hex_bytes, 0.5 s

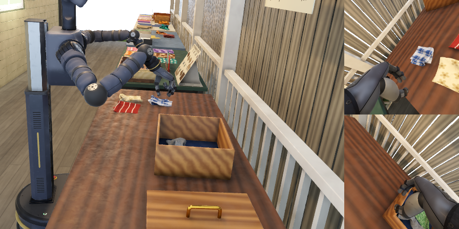R -3 470 1628, 0 100 0, 96 0 29, 32, tips 15 23 124, 24 71 126, 6 70 126, -10 40 66, -21 39 60. L -140 500 2340, -1 100 0, -91 -1 41, 21, tips 16 -29 124, 23 -65 125, 7 -65 125, -10 -40 66, -21 -39 60. Base. Camera 686, 3 33 94, 100 -8 0

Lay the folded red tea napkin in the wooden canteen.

D087278337EA7FC46CAAA800800800800800800800800800800800800800800800800800800800800800C7B800800800800800800800800800800800800800800800800800800
